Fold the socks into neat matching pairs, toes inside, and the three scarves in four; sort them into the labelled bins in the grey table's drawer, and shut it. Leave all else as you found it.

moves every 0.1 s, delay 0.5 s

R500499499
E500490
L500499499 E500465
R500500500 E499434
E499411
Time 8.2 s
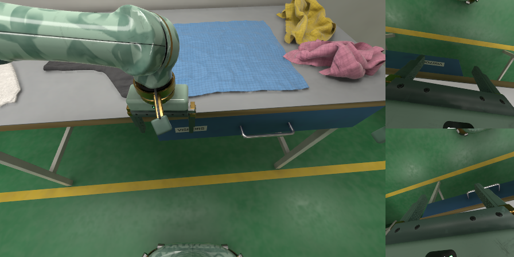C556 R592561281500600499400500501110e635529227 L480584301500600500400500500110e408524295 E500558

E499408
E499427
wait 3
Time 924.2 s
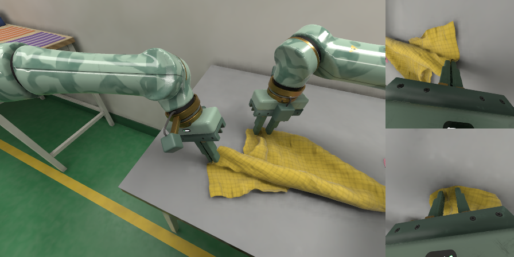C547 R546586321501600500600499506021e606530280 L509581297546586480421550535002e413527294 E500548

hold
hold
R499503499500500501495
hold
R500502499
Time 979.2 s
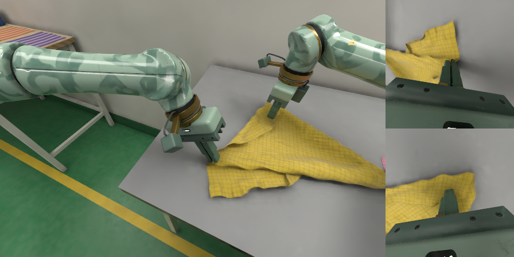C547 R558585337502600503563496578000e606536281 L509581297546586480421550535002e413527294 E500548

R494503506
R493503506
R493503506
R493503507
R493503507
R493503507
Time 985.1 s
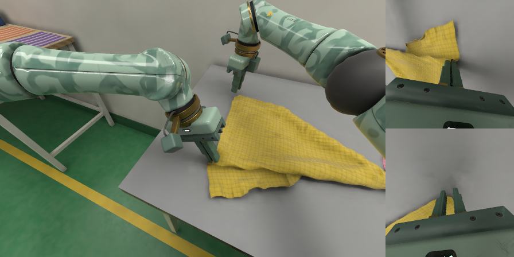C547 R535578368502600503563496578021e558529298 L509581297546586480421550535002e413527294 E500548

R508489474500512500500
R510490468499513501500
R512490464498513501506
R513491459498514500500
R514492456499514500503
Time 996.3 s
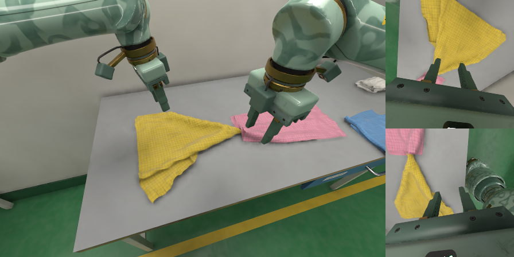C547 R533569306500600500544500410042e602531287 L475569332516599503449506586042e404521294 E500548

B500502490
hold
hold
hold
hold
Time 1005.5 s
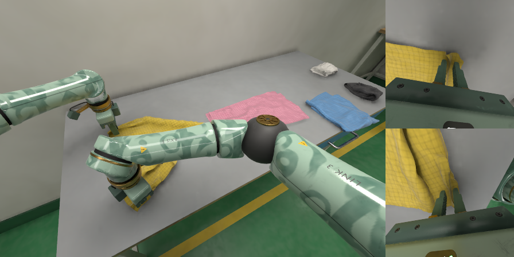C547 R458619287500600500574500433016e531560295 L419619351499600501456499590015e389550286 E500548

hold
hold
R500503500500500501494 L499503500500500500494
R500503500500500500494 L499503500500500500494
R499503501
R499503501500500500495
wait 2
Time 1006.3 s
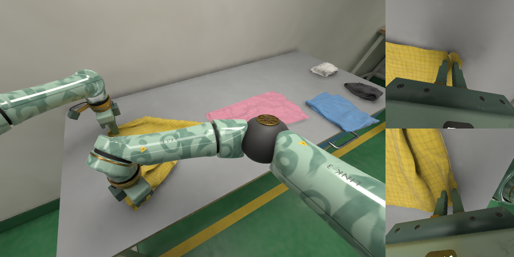C547 R458619287500600500574500433012e531560295 L419619351499600501456499590007e389550286 E500548

hold
hold
hold
hold
hold
hold
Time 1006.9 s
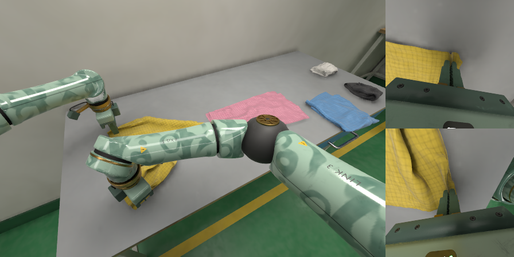C547 R458619287500600500574500433002e531560295 L419619351499600501456499590003e389550286 E500548

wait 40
R500500501500502500500 L500500501501500500500
R500496501500505499500 L501497502502499500500
R500493500501507499500 L502493502503499499495
R501490498501507499500 L503490501503499498500
R502489498501508498500 L504489501502499498500
R502489499501509497500 L504489502502498499500
R502488499501509498500 L504489502502498499500
R502487499502509498500 L505487501503499498500
R502485499502510497500 L505486502503499498500
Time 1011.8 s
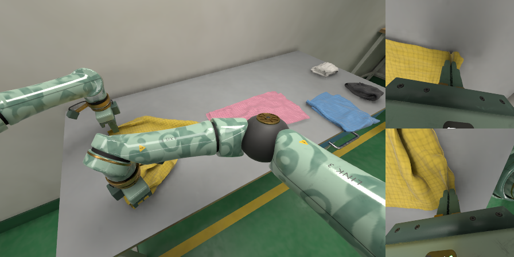C547 R459616287501600501568500427002e531558295 L420616351501600504455496589002e388549285 E500548

R502484499501509497500 L505485503503498498500
R504483499501506497500 L507483503503499498500
R505482499502502497500 L508481503503500498500
R507480500502500497500 L509479502503500498500
R508477501501500496500 L510478502504500497500
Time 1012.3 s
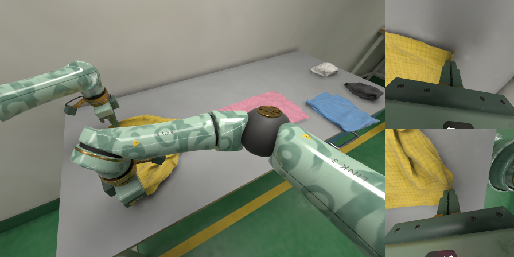C547 R460609287506600504554500416002e529554295 L422610352503600509452494588002e387547284 E500548

R510476502501500496500 L512476503504500497500
R512475502502499496500 L513474503504500497500
R515473503502499496500 L514473503504500498500
R516472503502500496500 L515473503504500498500
R517472504502500496500 L516471503504500497500
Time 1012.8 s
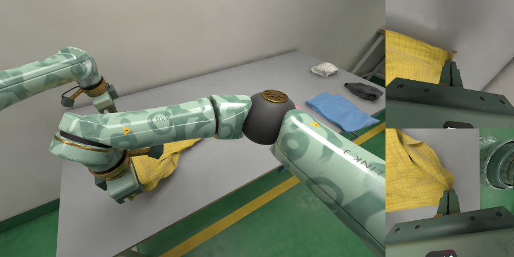C547 R463599287512599506549499413002e528545297 L427599354508598516451490587002e385543284 E500548

R518471505502500496500 L517471503504500497500
R519471505501500496500 L517471503505500497500
R519472505502500496500 L517471504505500497500
R518473506502500496500 L518472505504500497500
R519473506502500495500 L518473505504500497500e508487505
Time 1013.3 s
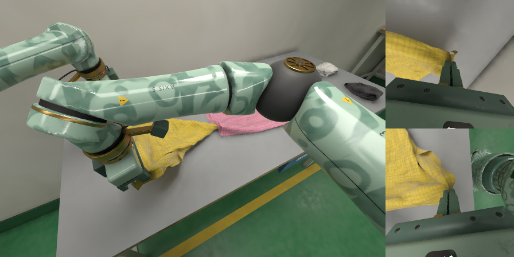C547 R471584289519598510549499413002e532532298 L435584356513596523450486586002e386537284 E500548

R519474506502500496500 L518475505504500497500e507486503
R519475505502500496500 L518475505504500497500e509488505
R519476506501499496500 L518475506504499497500
R520477507501499496500 L519476506503499497500
R521477508502499497500 L519476507503500497500
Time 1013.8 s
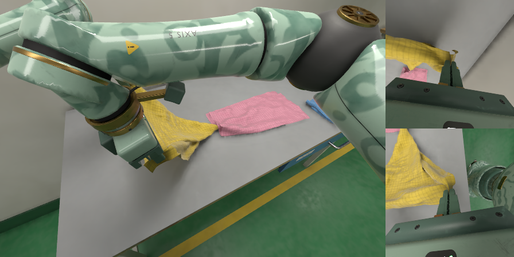C547 R481568292526596513549498413002e539517297 L444569359518593531449482584002e390531287 E500548

R522477507502499497500 L520477507504500498500
R522477508501499496500 L521477507504499498500
R522478509501500496500 L521478507503499497500
R522479508502500497500 L520479507503499497500
R522480508502499497500 L520480507503500497500
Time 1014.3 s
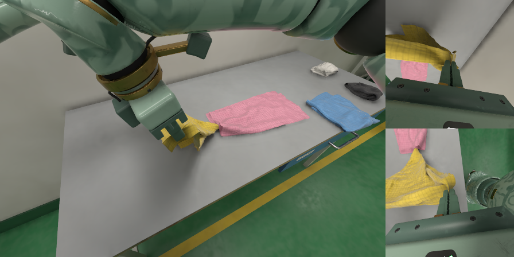C547 R492555296532593516550498413002e548505294 L455555362523590537448479583002e396525290 E500548

R523481509501499496500 L521480507504500497500
R522482509501499496500 L521482508504499497500
R521484508502500497500 L520483508503499498500
R521484508502500497500 L519484507502499498500
R521485508501499498500 L519485507502500498500
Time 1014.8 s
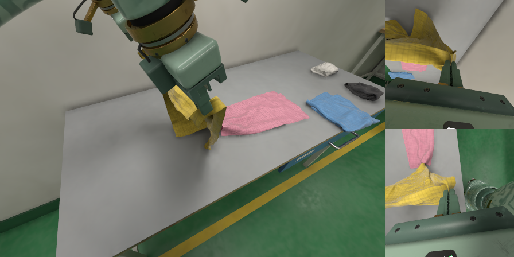C547 R505543301538591519551497414002e557494289 L466543367527587542446477581002e405520293 E500548

R521486508501499498500 L519486507502500498500
R521487509501499498500 L519487508502499498500
R520487509501499498500 L519487508
R520488508501499498500 L518487507501499499500
R519489507501500498500 L518488506502499498500
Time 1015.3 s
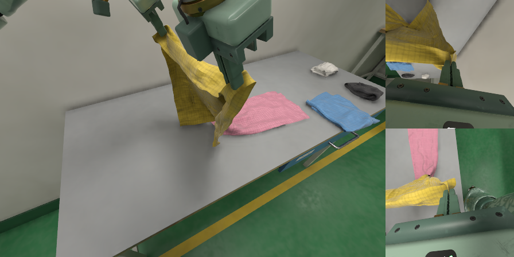C547 R517534306542588521551495414002e566487283 L477534371530583546444476579002e415516296 E500548

R518489507501500498500 L517489506
R518490508 L516490507502500499500
R517491508500499498500 L516491507502500499500
R517492507 L516491506501499498500
R515492506501500499500 L515492505501499498500
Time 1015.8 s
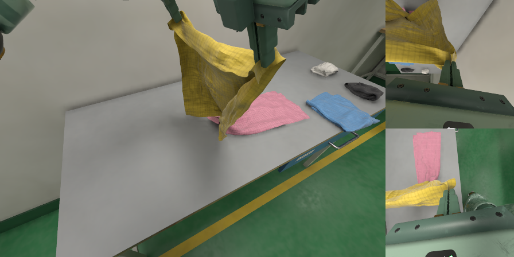C547 R528528311545586522552495415002e573483277 L487528376532581549442476578002e428512297 E500548

R514493505501500499500 L514493505
R513494505 L513494506501500499500
R512495505501499499500 L511494505
R507497503 L506496502
R502498500500500499500 L502498500501499500500
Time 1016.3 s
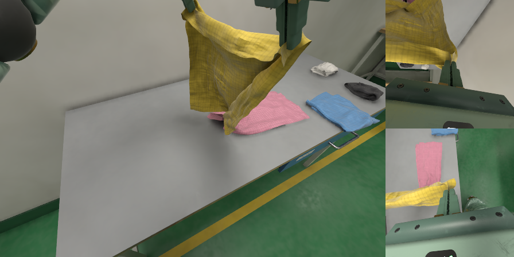C547 R537523316547585523553494415002e578480273 L496523379534580550441476577002e441510297 E500548

hold
hold
hold
hold
hold
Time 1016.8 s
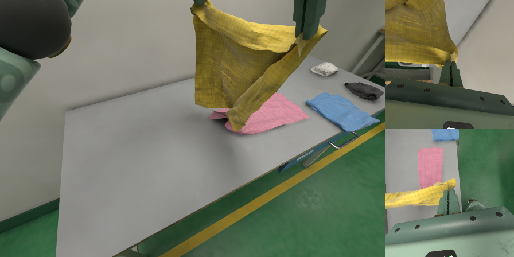C547 R542521318548584524554493416002e580480271 L501521382534579551441476577002e452508294 E500548

R500500498
hold
hold
hold
E497495
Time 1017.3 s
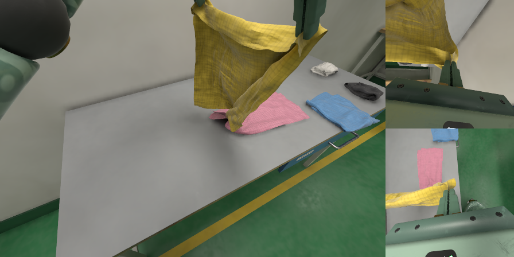C547 R542521318548584524553493416002e580480271 L501521382534579552440476576002e452508295 E500548

E487476
E475453
E468440
E473450
hold
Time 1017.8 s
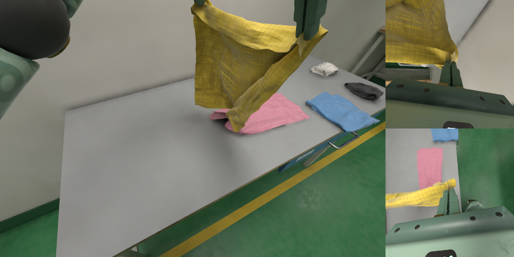C547 R542521318548584524554493416002e580480271 L500521382534579552440476576002e452508294 E500548

hold
hold
hold
hold
hold
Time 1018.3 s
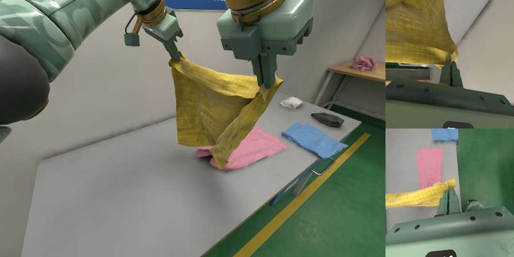C533 R530527320545584530564493424002e574485279 L480527378527579556431476568002e443514285 E492534

hold
hold
R501499498
R503499497
R504499495
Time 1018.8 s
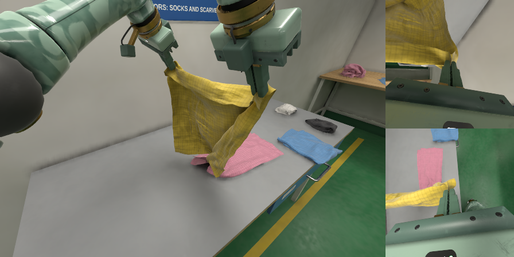C532 R529527320545584530565493424002e573486280 L479527378526579556430476567002e443514285 E492533

R504500495
R504500495
R504499495
R504499495e505502501
R504499495
R500500500500500500500 L500499499
R498500501
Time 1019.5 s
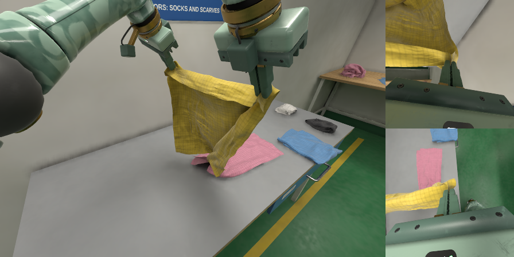C532 R531527319544584530565493424002e576486279 L479527378526579556430476567002e443514285 E492533

hold
hold
hold
hold
hold
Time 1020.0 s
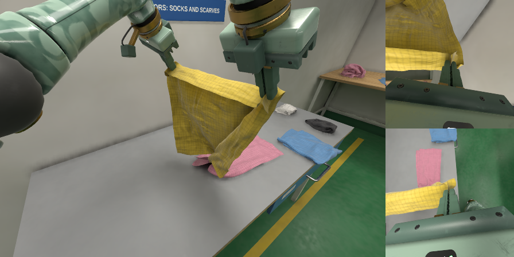C532 R532527318544584531565494424002e577487279 L479527378527579556430476567002e442514285 E492533

R500499499
hold
hold
hold
hold
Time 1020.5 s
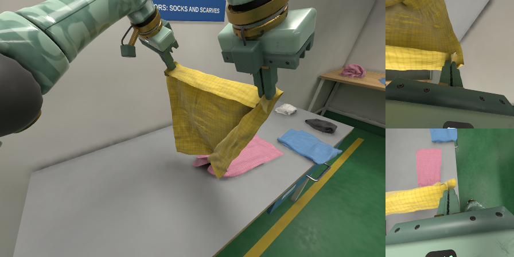C532 R532527318544584531565494424002e577487279 L479527378527579556430476567002e443514285 E492533

R496502496 L496502498
R492505493499501500500 L493505495
R490507492 L490507493499501500500
R490508491 L490507492
R490508490500501501500 L491508492499501501500
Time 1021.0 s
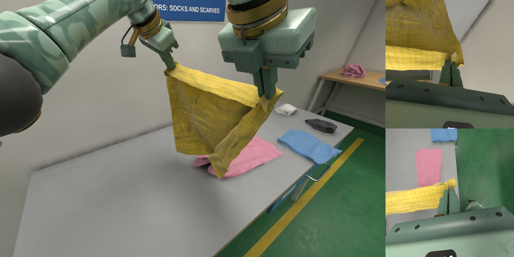C532 R532527318544584531565494424002e577487279 L479527378527579556430476567002e443514285 E492533

R489508490 L490509491
R488510490499501501500 L489510491499500501500
R487510490 L488510491
R487510490499501501500 L488511491499501501500
R486511489 L487511490499501501500
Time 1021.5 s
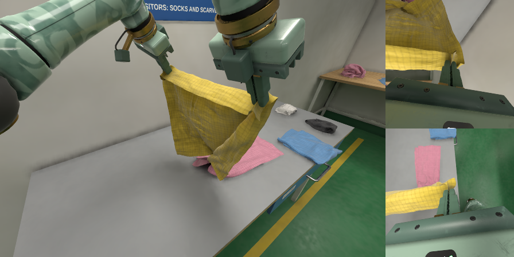C532 R527531315544584530564493424002e574488282 L475531375527579555431476568002e430517286 E492533

R486512489500501501500 L487512489498501501500
R485513488 L487513489
R485513488499501501500 L487514489499501501500
R485514488499501501500 L486514489499501501500
R485515488499501502500 L486515490498501501500
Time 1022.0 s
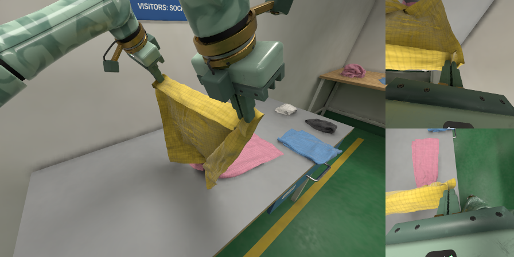C532 R520537310543586529563494423002e568491286 L469537370526581553432476569002e417521285 E492533

R485515488 L486515490
R485516488500500502500 L486516489499500502500
R484517488500501502500 L485516489498500502500
R484517488499501503500 L485517489498501502500
R484518488 L485518489498501502500
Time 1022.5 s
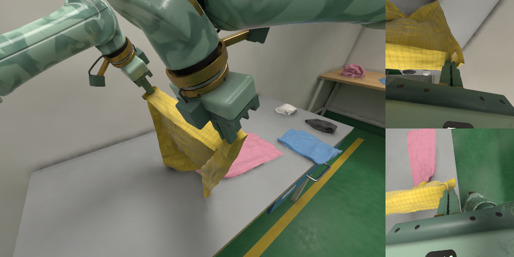C532 R511544304542586528562495422002e561495291 L462544365525582551433476571002e406526282 E492533

R484518488500500502500 L485518489
R484519488500501503500 L485519489499500502500
R484519488 L485519489498500502500
R484519488499500502500 L485519490498501502500e486506491
R484519488500500503500 L485520489498501502500
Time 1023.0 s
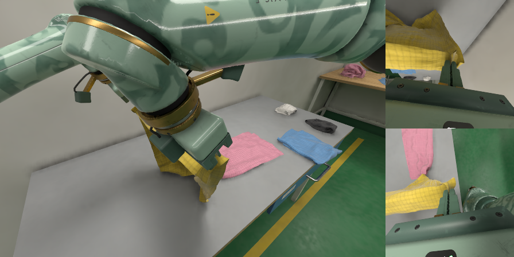C532 R503554297538588527562497421002e552503296 L453554359523584548435477572002e397531279 E492533

R484520488500501503500 L485519489
R484520487499501503500 L485519489499500501500
R483519487 L485520489498501502500
R484519488500500503500 L485519489498501502500
R484520487500500504500 L485519489497500502500
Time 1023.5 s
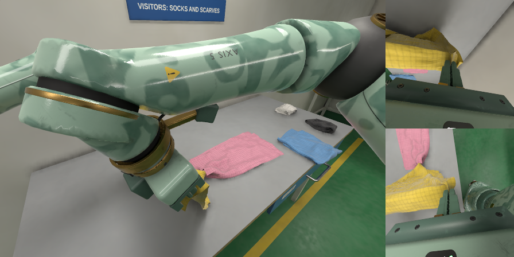C532 R493565291535590527561500421002e543512300 L445565353521587546436477573002e388536273 E492533

R484519487499500504500 L485519489497500503500
R484519488499501503500 L486520489497500503500
R484519488499501503500 L486519489498500502500
R485519488499500503500 L486518489498501502500
R485519488499500504500 L486519489497501502500
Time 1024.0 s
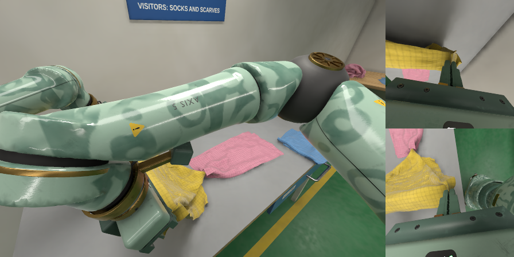C532 R484576284530592526561503421002e533522301 L437576347519589543437477575002e382541268 E492533

R485518488499501504500 L486518490497500503500
R486518489499501503500 L487518490498500503500
R486518489499500503500 L487517490498501502500
R486517488499500503500 L487517490498501502500
R486517489500500503500 L487517490498500502500
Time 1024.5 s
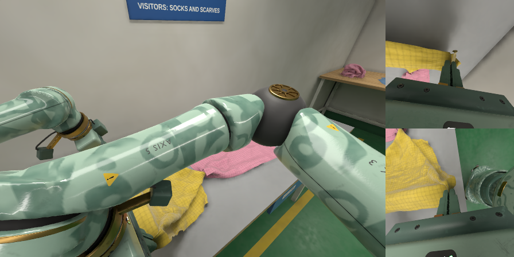C532 R475587278525594525560505420002e525532300 L429587341515591538439478576002e377545263 E492533

R487516490500501503500 L488517491498500502500
R487516490499501503500 L489516491498500502500
R488515490499500504500e493519495 L489515491497500502500
R488514490499500504500 L489514491497500503500
R489514490499500504500 L490513491497501503500
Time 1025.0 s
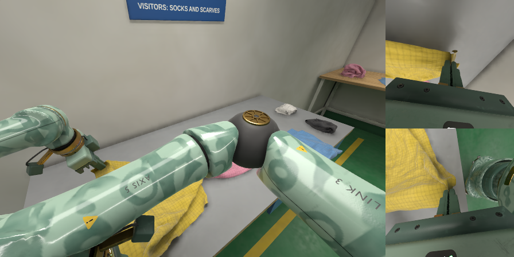C532 R467597272519595523559508420002e518541298 L421597336512593534441479578002e373549258 E492533

R490514490499500504500 L491514492497501503500
R490513491499501504500 L491513492497500503500
R490512492498501504500 L491512493498500502500
R491511492499500503500 L491511493498500502500
R492511492499500503500 L492510493498500502500
